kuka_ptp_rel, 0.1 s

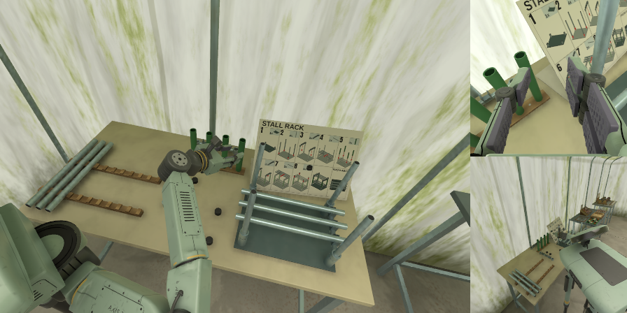R joints 78 103 -65 133 -125 68 80, 761 -51 242, 93 -3 -37, -10 -98 -17, 43. Torso joints 569. Base. Camera 313 -408 781, 57 44 -70, 67 -74 9

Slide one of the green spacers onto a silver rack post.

PTP_REL {A1 -1.13, A2 -2.20, A3 -3.52, A4 -0.10, A5 -5.80, A6 -3.02, A7 -1.28}
